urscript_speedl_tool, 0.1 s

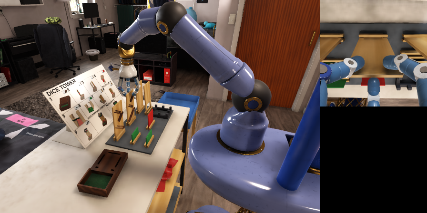R -159 405 871, -3 100 2, 74 1 67, 30, tips 0 -23 146, 20 11 146, -20 12 146. Base. Camera 594, 0 49 87, 100 0 0

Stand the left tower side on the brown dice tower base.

speedl(in_tool([0.000, 0.000, 0.000, 0.00, 0.00, 0.00]), a=5)
rq_move(226)
set_thumb([0.000, 0.075, -0.020])
set_index([-0.084, -0.047, -0.030])
set_middle([0.084, -0.047, -0.030])
set_base([0.000, 0.000, 0.00])
